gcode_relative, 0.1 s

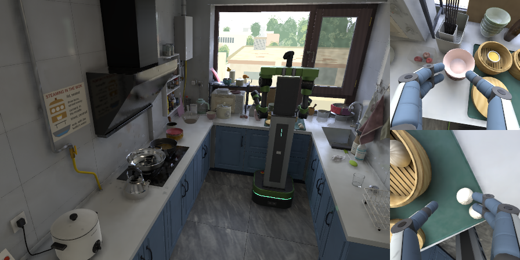R 524 -266 323, 2 -3 -100, -49 -87 1, 64, tips 0 -41 145, 12 40 147, -12 41 146. L 497 268 466, 69 4 -72, 6 -100 0, 40, tips 0 29 146, 12 -28 147, -12 -28 147. Base. Camera -2898 259 1437, 90 23 -38, 25 -97 0

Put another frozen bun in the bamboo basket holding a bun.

T1 G91 G1 X-8.1 Y-2.5 Z-0.2 A0.4 B0.5 C2.2 S65.0
T2 G91 G1 X0.0 Y0.0 Z0.0 A0.0 B0.0 C0.0 S40.1
